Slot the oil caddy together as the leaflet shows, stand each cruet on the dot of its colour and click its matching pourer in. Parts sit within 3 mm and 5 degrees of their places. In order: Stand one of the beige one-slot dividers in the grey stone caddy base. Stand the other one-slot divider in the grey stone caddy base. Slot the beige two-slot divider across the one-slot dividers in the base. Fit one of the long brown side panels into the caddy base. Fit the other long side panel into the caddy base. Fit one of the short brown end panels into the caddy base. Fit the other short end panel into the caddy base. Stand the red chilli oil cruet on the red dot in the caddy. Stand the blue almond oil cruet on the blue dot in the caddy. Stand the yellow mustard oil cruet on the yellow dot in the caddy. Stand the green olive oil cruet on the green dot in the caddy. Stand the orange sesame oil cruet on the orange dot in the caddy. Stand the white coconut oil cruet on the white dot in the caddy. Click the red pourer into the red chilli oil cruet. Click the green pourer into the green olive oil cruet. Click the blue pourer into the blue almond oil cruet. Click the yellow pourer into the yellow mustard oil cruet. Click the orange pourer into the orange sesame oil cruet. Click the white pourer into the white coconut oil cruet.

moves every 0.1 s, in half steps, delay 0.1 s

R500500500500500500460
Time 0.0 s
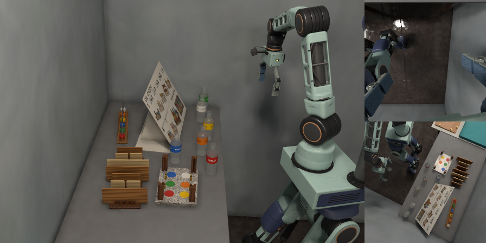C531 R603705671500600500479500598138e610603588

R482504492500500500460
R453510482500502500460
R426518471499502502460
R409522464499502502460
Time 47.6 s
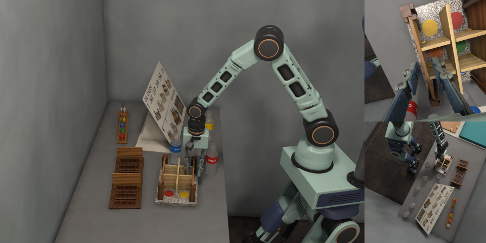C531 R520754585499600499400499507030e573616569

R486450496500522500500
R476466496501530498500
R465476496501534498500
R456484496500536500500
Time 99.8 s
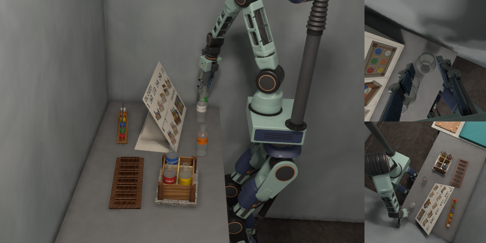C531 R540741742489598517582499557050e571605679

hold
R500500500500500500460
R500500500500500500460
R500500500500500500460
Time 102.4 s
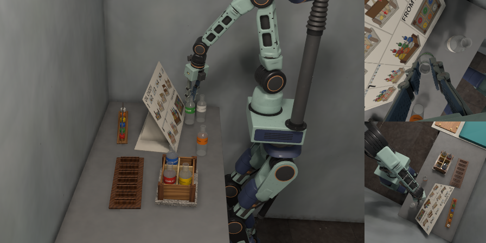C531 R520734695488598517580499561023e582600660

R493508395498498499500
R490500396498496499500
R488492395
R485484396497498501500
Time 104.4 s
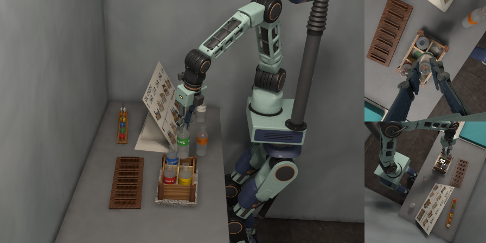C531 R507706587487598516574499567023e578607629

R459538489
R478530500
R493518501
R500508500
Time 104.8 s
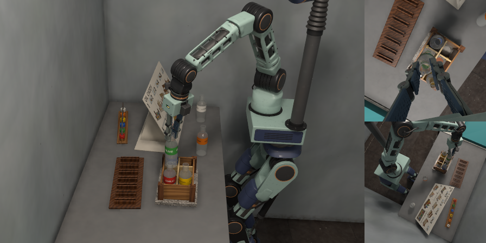C531 R497713582487598515573499568023e571612622

hold
hold
hold
R499518506
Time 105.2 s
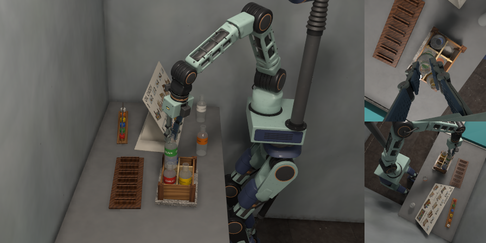C531 R497714582487598515573499568023e571612622

R501540509
R501558507
R501566503
R500568500
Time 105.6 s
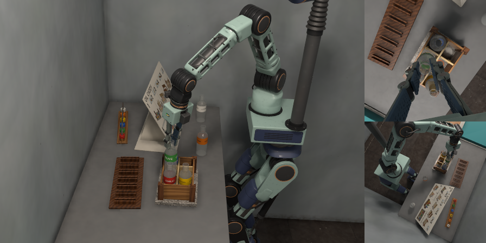C531 R497724584487598515573499568023e569614621

R500564500
R500548500
R500528500
R500512500
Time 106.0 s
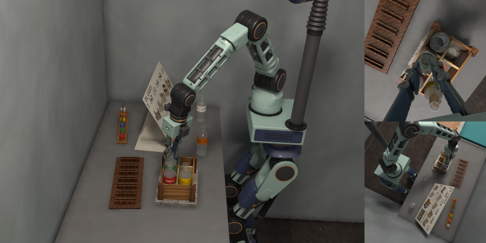C531 R497736584487598515573499568023e566618616

hold
hold
R500500500500500500527
hold
hold
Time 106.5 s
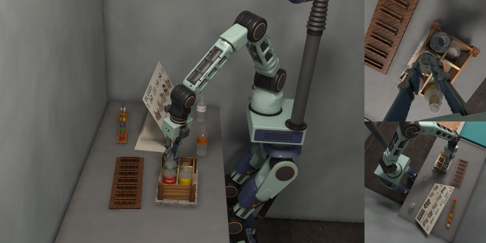C531 R497737584487598515573499568024e565618616

hold
hold
hold
R500494500
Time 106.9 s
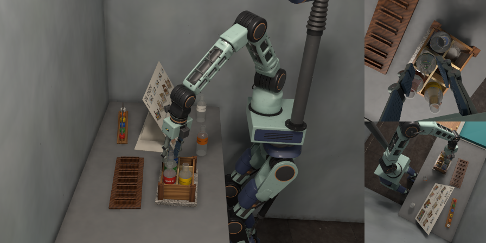C531 R497737584487598515573499568050e565618616

R500470500
R503448503500498500500
R508446521499486497500
R517458542497476492500
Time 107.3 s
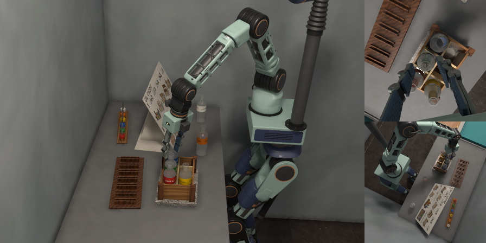C531 R498729584487598514572500570050e567616618

R525478563496470490500
R533494575496466490500
R539502582498466490500
R539506586498468490500
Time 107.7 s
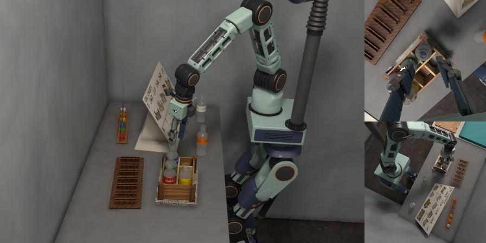C531 R504725599491599509553498585050e571608631

R540508589496468490500
R540508589496468490500
R542508590498466490500
R546508587498466490500
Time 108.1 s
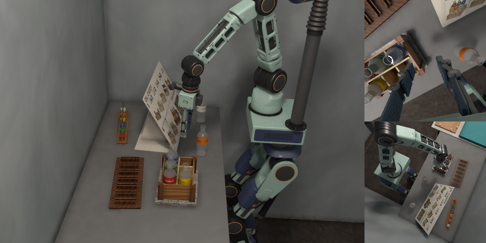C531 R513727618496600504530498595050e577603644

R551506585498468490500
R554502582498468490500
R556498572498470490500
R556498558499476491500
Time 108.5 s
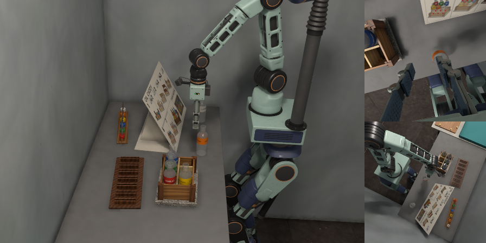C531 R525728637502600500506500600050e585600654

R538508533501486494500
R518516514502492496500
R505514504
hold
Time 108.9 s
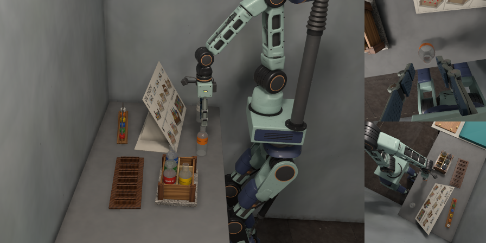C531 R532730643505600500495500600050e590599657

hold
hold
R498526504499500506500
R499552508500500511500
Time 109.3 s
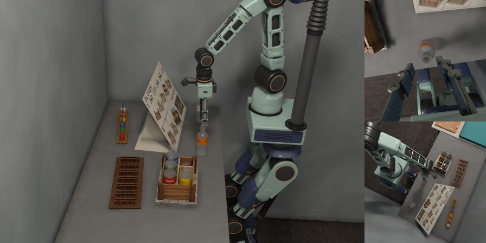C531 R531731643505600500495500600050e590599657

R501554507499502508500
R501542503
R500522500
hold
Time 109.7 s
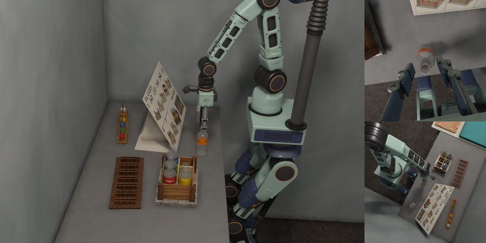C531 R532741644500600500496500600050e583600654

hold
hold
hold
R500500500500500500460
R500500500500500500460
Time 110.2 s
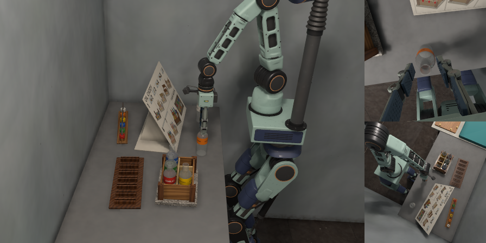C531 R532741644500600500496500600050e583600654

R500500500500500500460
R500500500500500500460
R500500500500500500468
hold
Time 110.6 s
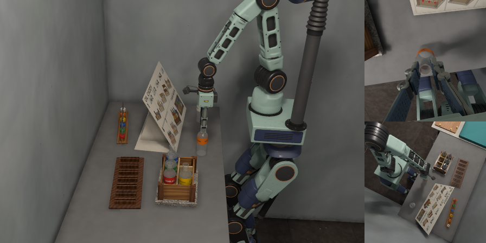C531 R532741644500600500496500600024e583600654

hold
hold
hold
hold
R500486500
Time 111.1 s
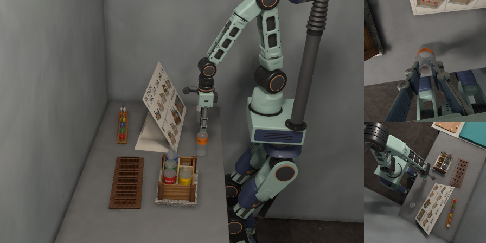C531 R532741644500600500496500600023e583600654

R495470496500498500500
R472462473500494500500
R451460447500490500500
R447452430501486498500
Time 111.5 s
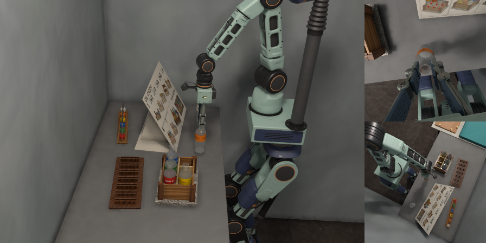C531 R528735640500600500493500600023e586599655

R457442423500486500500
R468436421499486502500
R477434421499486502500
R481436416498486499500
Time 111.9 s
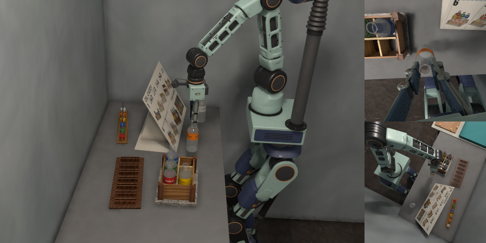C531 R519722624500600501482499598023e584600652

R486446411498486499500
R486460405498484499500
R487472399500484500500
R487484397500486500500
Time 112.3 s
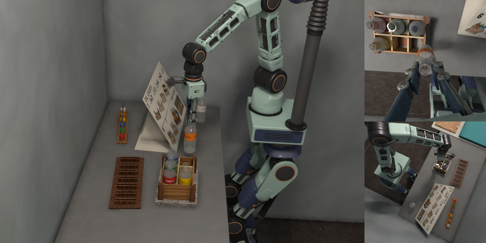C531 R515711603500600500471500596023e582601648

R485494402497486501500
R485510424497488501500
R486522451497490501500
R491522475497494501500
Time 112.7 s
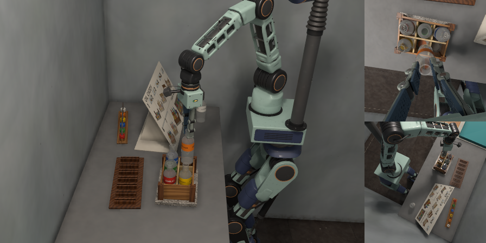C531 R512711584501600501462499593023e574605638

R496514494
R499506502
hold
hold
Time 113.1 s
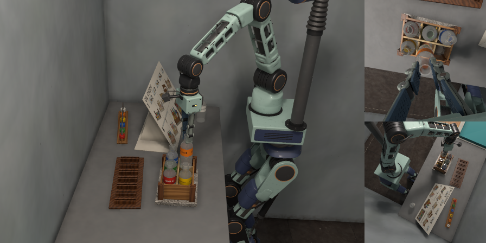C531 R512714583500600500460500592023e571607636

R501516503
R501532503
R502542501
R502546501
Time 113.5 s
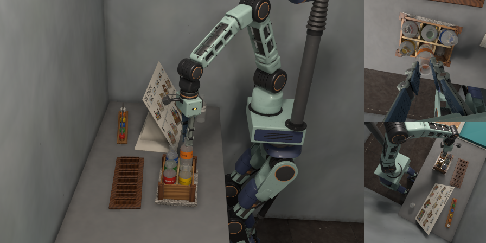C531 R512718583500600500461500592023e570607635

R500554500
R500560500
R500556500
R500546500e489512480
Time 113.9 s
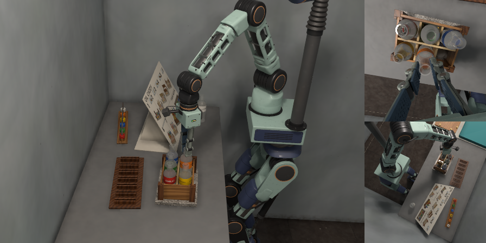C531 R512731583500600500460500592023e566610632

R500530500
R502520501
R500510500
hold
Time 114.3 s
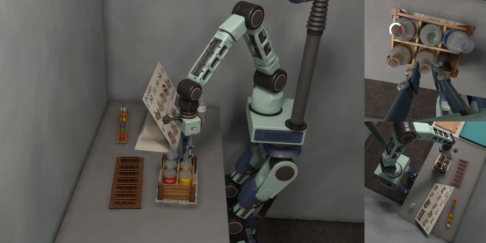C531 R512737583500600500460500592023e564612629

hold
R500502500500500500527
hold
hold
hold
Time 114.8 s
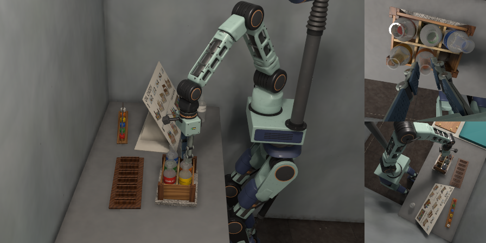C531 R512737583500600500460500592032e564612628

hold
hold
R500484500
R500456500
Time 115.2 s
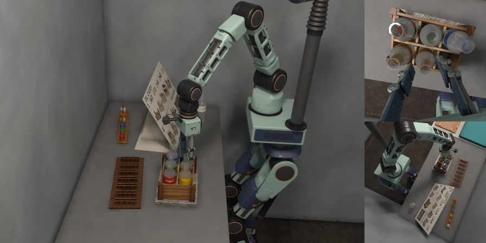C531 R512737583500600500460500592050e564612629

R502440516500504500500
R505444545500510500500
R507462575500514500500
R508484593500516500500
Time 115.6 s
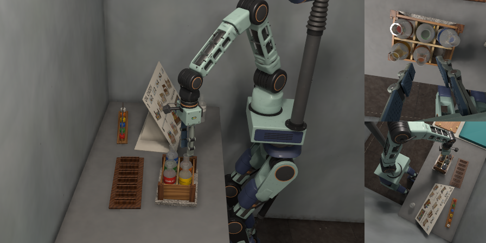C531 R512726587500600500464500593050e569608634

R506498603501516498500
R505504606501514498500
R504508608503514499500
R505508606503514499500
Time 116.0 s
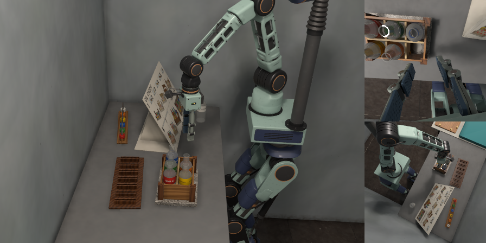C531 R514725609500600499475501597050e576603645

R505510606500514500500
R505510606500514500500
R506510605503514499500
R505510606503514499500
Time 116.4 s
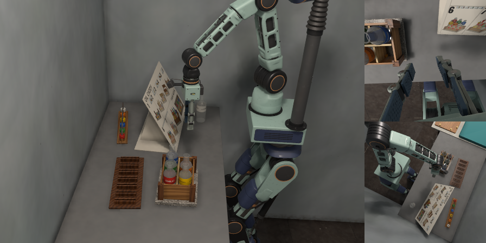C531 R515727633500600499485501599050e581601652

R505510606502514501500
R507508607502514501500
R509506606503514499500
R510504604503516499500
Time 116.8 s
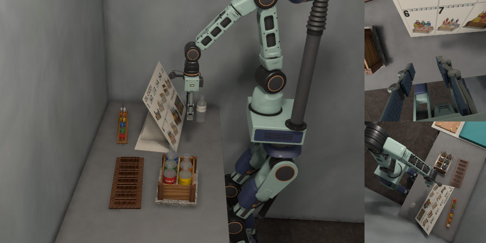C531 R517729657500600499496501600050e582600657

R512502605502516501500
R516500605502514501500
R521496604503514499500
R524492602503514499500
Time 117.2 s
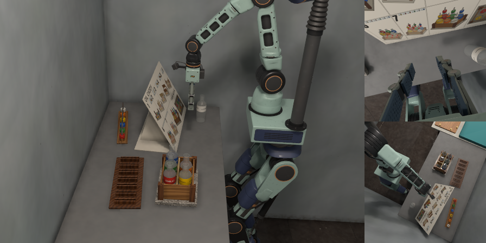C531 R520729680500600499508501600050e582600662

R529488601503514499500
R536486600502516501500
R539490593502516501500
R540498580503516499500
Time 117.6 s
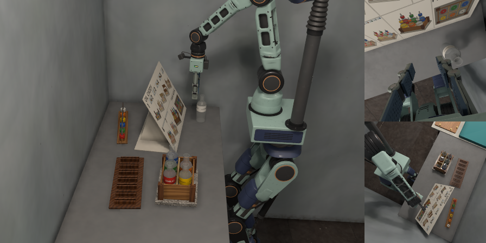C531 R527727702500600499519501598050e583600666

R532510557501512498500
R519520532501508498500
R507520514
R501512503
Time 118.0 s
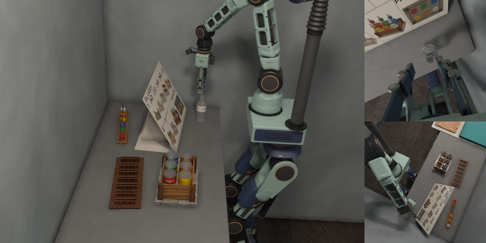C531 R534729716500600499528501596050e580601669

hold
hold
hold
R505524509
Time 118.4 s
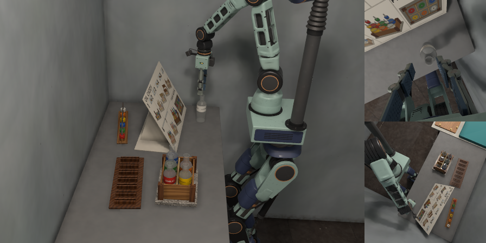C531 R534730716500600500528500596050e579601669

R509550515
R506554511
R501542503
R501522498
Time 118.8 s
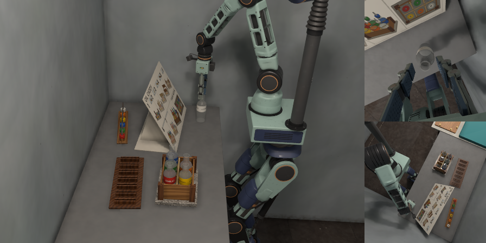C531 R535738718501600500528500596050e573603672

R500506500
hold
hold
R500500500502500501460
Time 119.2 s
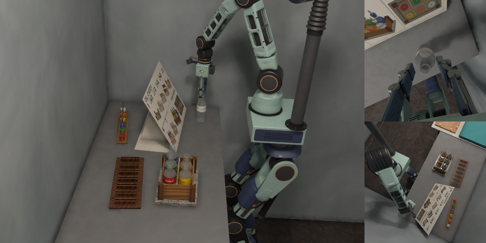C531 R535741718500600500528500596050e570604673

R500500500502500501460
R500500500500500500460
R499500502500500500461
hold
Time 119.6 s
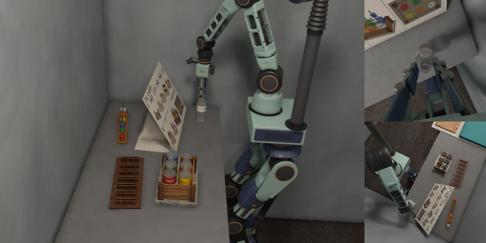C531 R535741718500600501528499596026e571604673

hold
hold
hold
hold
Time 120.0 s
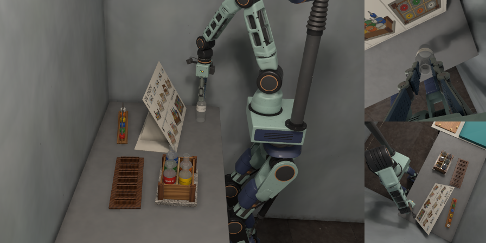C531 R535741718500600501528499596023e571604673

hold
R500484500
R499470493500498500500
R488462462500490500500
R473460430500482500500
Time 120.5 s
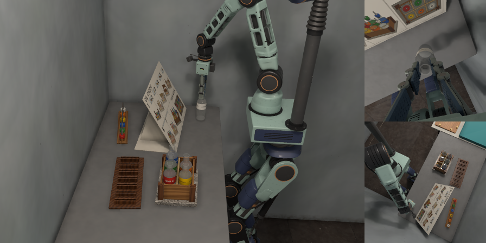C531 R535737717500600501527499596023e573603672

R467470408498478499500
R464484400498478499500
R461494397498480499500
R462494395498480499500
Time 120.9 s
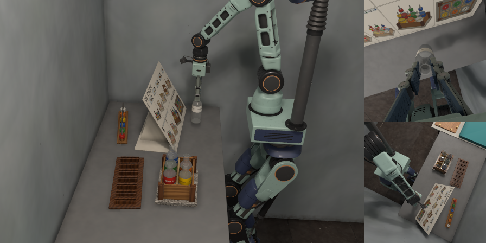C531 R527731696500600501511499599023e582600665

R464494396497480501500
R468492395497480501500
R471488394497480501500
R474484393498480499500
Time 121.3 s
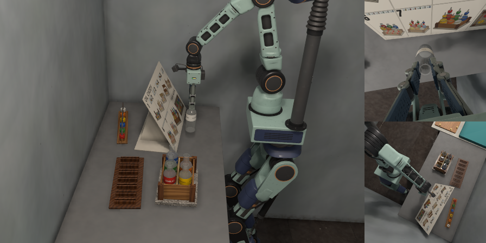C531 R519730673500600501496499600023e582600661

R478480393498480499500
R484476393497480501500
R491472394497480501500
R493468393498480499500
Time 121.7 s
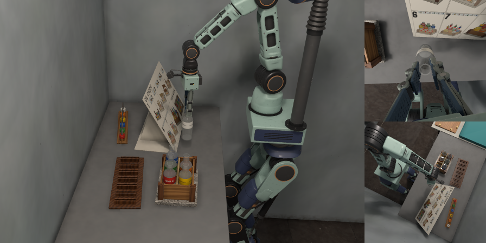C531 R515725649500600501480499598023e583600657

R497466394498480499500
R501464396498480499500
R503462395497480501500
R503462395500480500500
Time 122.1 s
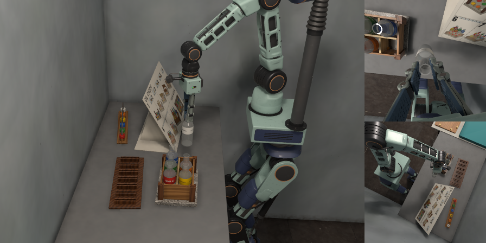C531 R514717626500600501465499594023e583600653

R503466397500478500500
R499474400498478499500e485508468
R495494420498482499500
R490512441497484501500
